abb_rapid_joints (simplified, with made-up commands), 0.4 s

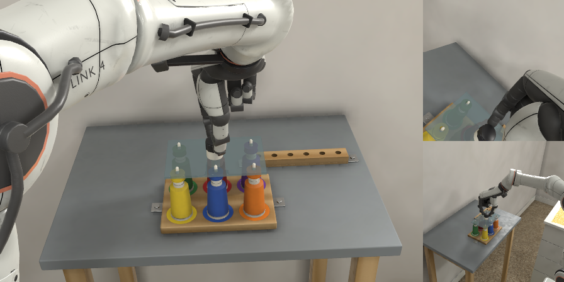R joints 26 10 97 17 56 -72, 638 -166 152, 0 1 -100, 97 25 0, 12, tips 20 44 177, 22 90 179, 10 63 99, -14 59 88, -31 58 79. Torso joints 342. Camera -87 -207 627, 83 6 -55, 4 -100 -5
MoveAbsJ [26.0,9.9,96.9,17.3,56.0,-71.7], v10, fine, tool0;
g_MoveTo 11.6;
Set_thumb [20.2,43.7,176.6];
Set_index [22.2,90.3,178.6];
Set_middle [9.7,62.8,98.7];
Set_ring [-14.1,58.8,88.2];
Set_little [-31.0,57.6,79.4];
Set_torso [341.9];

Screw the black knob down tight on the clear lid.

MoveAbsJ [26.0,9.8,96.9,17.2,56.0,-71.5], v10, fine, tool0;
g_MoveTo 15.4;
Set_thumb [6.9,42.3,176.6];
Set_index [35.0,91.1,178.5];
Set_middle [9.7,62.7,97.9];
Set_ring [-14.3,59.3,87.5];
Set_little [-30.7,57.6,79.5];
